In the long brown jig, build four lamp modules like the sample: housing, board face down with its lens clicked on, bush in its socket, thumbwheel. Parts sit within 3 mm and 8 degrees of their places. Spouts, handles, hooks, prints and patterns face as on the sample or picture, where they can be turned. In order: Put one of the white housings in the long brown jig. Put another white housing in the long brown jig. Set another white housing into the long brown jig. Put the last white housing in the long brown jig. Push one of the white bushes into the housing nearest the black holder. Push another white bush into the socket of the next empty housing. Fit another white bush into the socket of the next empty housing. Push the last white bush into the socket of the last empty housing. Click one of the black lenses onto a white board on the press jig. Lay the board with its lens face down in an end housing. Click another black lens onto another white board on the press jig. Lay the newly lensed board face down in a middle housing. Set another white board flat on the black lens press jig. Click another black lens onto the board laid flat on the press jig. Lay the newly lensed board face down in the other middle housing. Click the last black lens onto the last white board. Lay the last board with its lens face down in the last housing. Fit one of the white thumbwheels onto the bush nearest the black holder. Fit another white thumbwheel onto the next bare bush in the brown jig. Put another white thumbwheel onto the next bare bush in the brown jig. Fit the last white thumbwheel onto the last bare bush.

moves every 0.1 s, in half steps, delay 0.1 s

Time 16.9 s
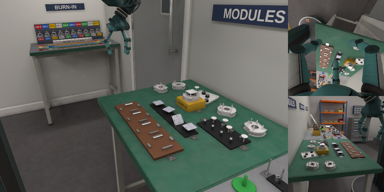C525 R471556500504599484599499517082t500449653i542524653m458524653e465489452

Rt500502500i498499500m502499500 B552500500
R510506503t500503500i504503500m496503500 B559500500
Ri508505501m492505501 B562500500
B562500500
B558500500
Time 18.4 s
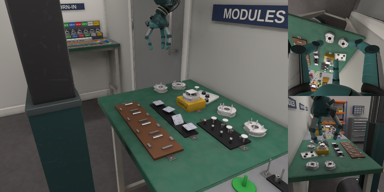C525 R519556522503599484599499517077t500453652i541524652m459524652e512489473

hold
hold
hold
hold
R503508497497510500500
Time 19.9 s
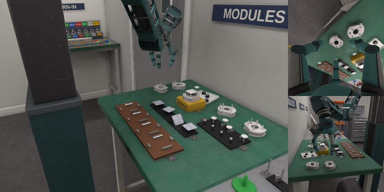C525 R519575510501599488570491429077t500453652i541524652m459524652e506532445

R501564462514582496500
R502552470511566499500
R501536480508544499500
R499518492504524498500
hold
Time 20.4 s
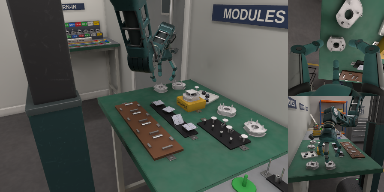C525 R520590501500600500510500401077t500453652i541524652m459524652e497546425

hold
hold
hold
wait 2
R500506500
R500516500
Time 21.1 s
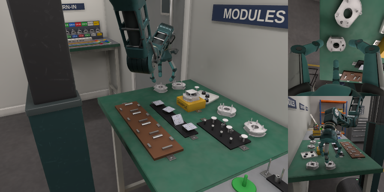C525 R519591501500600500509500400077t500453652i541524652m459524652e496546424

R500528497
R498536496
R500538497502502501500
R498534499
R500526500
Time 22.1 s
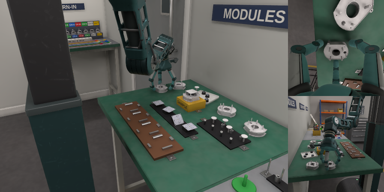C525 R519602501500600500508500400077t500453652i541524652m459524652e496547422

Rt500505500i495497500m505497500
Rt500511500i490494500m510494500
Rt500512500i490494500m510494500
Rt500501500i498499500m502499500
Rt500504499i494496498m506496498
Rt500510497i487492496m513493496
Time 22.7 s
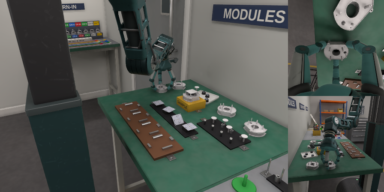C525 R519602501500600500508500400062t500461653i534520653m466520653e496547422

Rt500514496i483490494m517490494
Ri484491495m516491495
hold
Rt500512497
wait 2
R500492497500498500500
R495482493500494500500
R484472479500484500500
R470466459498472499500
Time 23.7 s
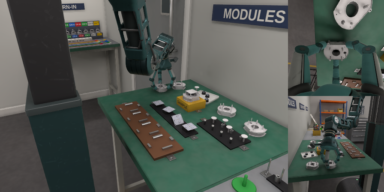C525 R519600501500600500510500400059t500462652i533519652m467519652e496547422

R453466434498458499500
R441472418497444500500
R433480409499436502500
R433484406499432502500
R431490405499428502500
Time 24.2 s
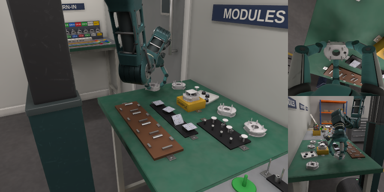C525 R506592483501600500549500413059t500462652i533519652m467519652e490551409

R431494405499426502500
R431502405497424503500
R433508409497422503500
R442516423499430502500
R455522438499444502500
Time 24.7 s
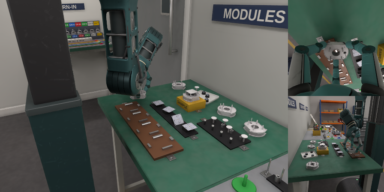C525 R488591459500600500593500463059t500462652i533519652m467519652e483552392

R473522461497464503500
R486520480497482503500
R495512493499494502500
hold
hold
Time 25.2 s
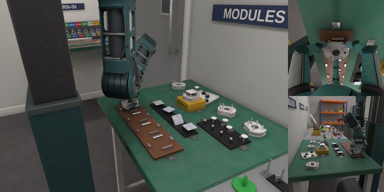C525 R482596449499600500600501492059t500462652i533519652m467519652e482551386

hold
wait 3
R500504500
R499506502
R499512502
R500514500
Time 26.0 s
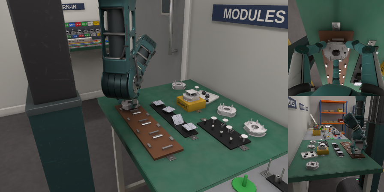C525 R481597449499600499600501491059t500462652i533519652m467519652e482551386

R500512500
R500508500
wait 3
Rt500506498i492495498m508495498
Rt500499500i499500500m501500500
Ri501500500m499500500
Rt500499500i501501500m499501500
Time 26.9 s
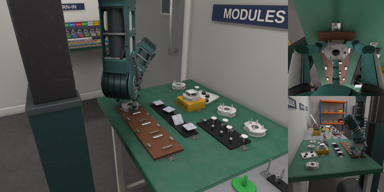C525 R481599449499600499600501491060t500462652i533519652m467519652e482551385

Rt500498500i502501500m498501500
Rt500497500i502501500m498501500
Rt500495500i504502500m495503500
Rm494503500
Rm494503500
Rm499501500
R500496500
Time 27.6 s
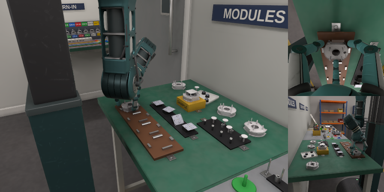C525 R481599449499600499600501491072t500455652i538522652m461523652e482551385

R500488500
R500476500
R500464500501502498500
R500462500503502500500
R500470500503502500500
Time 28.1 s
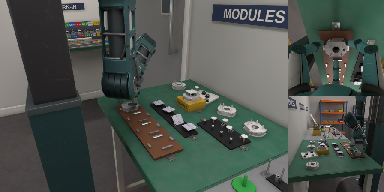C525 R481595449500600500600500491074t500455652i539522652m460523652e482551386

R500482500501502498500
R500494500501502498500
hold
hold
R500500500
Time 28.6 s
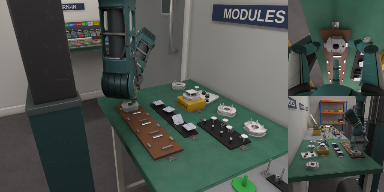C525 R481590449500600502599500489074t500455652i539522652m460523652e482551385

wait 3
R514492499501508498500t500498500i502501500m499501500
R534482497505520497500
R563474493508536494500
R589470491509548492500
R607470488509554492500
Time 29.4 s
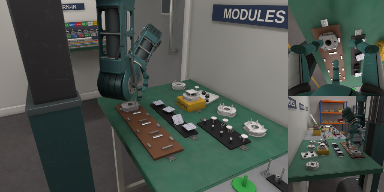C525 R491586448504600505596498471076t500453652i540523652m459523652e480551384

R615472487509556492500
R620474488508556491500
R622476488508552491500
R622480488508546494500
R625482488507540495500
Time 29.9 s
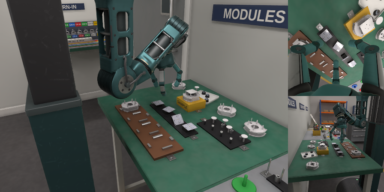C525 R522579445513599510571497429077t500453652i540523652m459523652e479552391

R625486488504534498500
R625492488503528500500
R624500490502520504500
R621510490499514507500
R613528491494504510500
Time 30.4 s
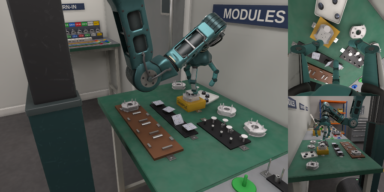C525 R554578442514599509550501413077t500453652i540523652m459523652e497551400

R603544490490496512500
R590554492488490514500
R575556495488490514500
R552544497492492509500
R532530496
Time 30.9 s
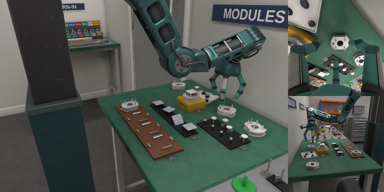C525 R578590440501600501554500416077t500453652i540523652m459523652e523542406

R513514498500498500500
R503504500
hold
hold
hold
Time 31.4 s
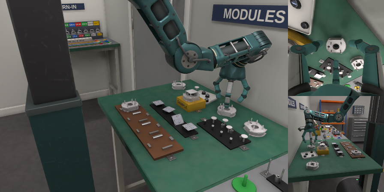C525 R581593439500600500555500417077t500453652i540523652m459523652e527540407

hold
R498500499
hold
hold
hold
R500510500
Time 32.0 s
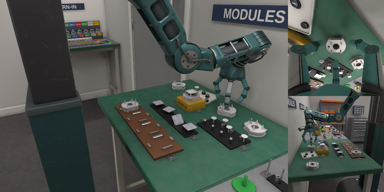C525 R581593439500600500555500417077t500453652i540523652m459523652e527540407

R498520499
R500530497
R500538497
R498532499
R498522499
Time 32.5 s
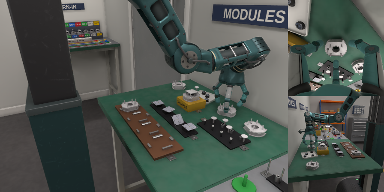C525 R581599439500600500555500417077t500453652i540523652m459523652e527540407

R500510500
hold
hold
hold
Rt500505500i495497500m505497500
Rt500511500i490494500m509495500
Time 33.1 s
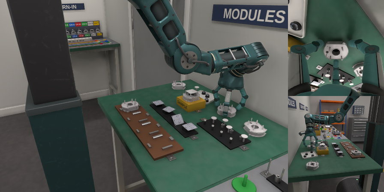C525 R581602439500600500555500417076t500453652i540523652m459523652e527540407

Rt500512500i490494500m510494500
Rt500501500i499499500m501499500
Rt500503499i494497498m506497499
Rt500509497i487493496m513493496
Rt500513497i484491495m516491495
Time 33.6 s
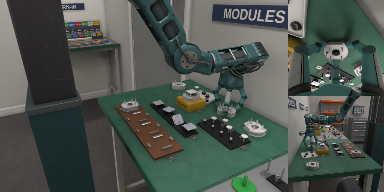C525 R581602439500600500555500417061t500461652i533519652m466520652e527540407

Rt500512497
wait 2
R500488500
R500476500
R500458500
R500446500
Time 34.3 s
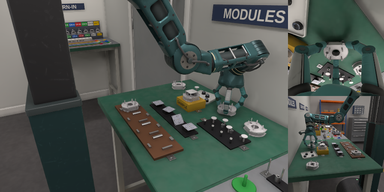C525 R581599439500600500555500417059t500462652i532519652m467519652e527540407

R500452500
R500466500
hold
R500494500
hold
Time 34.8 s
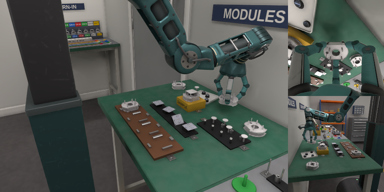C525 R581589439500600500555500417059t500462652i532519652m467519652e527540407

hold
B499500500
B492500500
B480500500
B465500500
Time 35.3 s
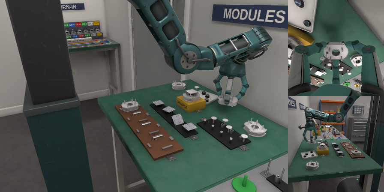C525 R579590438500600500555500417059t500462652i532519652m467519652e526540406

B452500500
B443500500
B439500501
B440500501
B444500501
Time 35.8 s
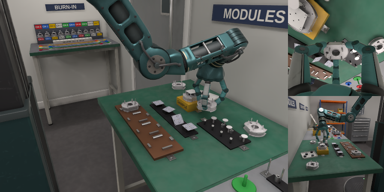C525 R553589427500600500555500417059t500462652i532519652m467519652e503540396

B451500500
B462500500
B476500500
hold
R507504504499500502500
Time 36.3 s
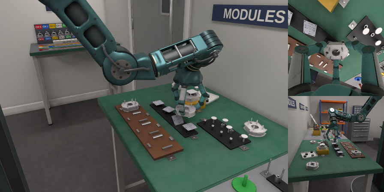C525 R534588418501600501555500417059t500462652i532519652m467519652e482540386

hold
hold
hold
hold
hold
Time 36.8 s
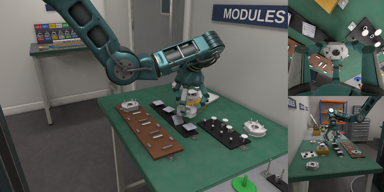C525 R536589419500600500555500417059t500462652i532519652m467519652e482540387

R502502501
hold
hold
R498498499
R495494496502498491500
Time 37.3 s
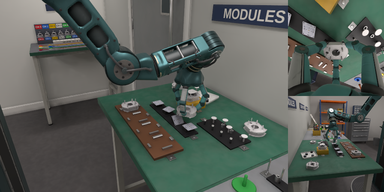C525 R536589419500600500555500417059t500462652i532519652m467519652e482540387

R492490494504492483500
R486486486507480467500
R480482480507468451500
R477484478499454442500
R477486478492444438500
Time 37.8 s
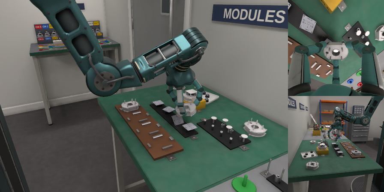C525 R533586416528596507567486427059t500462652i532519652m467519652e470546383

R480490478483438443500
R481496479475434450500m515490495
R484500481470430459500
R486502483466428463500
R486502483463428469500
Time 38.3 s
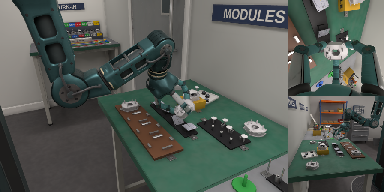C525 R529584410561577519579442481059t500462652i532519652m467519652e450551378

R486504483461428475500
R489504482459428481500
R489504482456428487500i486491496m515490495
R489502482457428492500i486491496m515490495
R489502482456428497500i486491496m515490495
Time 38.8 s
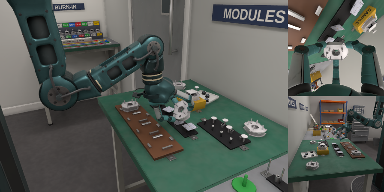C525 R526585406558575532555435552059t500462652i532519652m467519652e443552376

R489502482455428504500i486491496m515490495
R487504481454428508500m514490495
R487506481454428514500m514490495
R486506480456428521500i486491495m514490495
R484506479458428525500i486491495m514490495
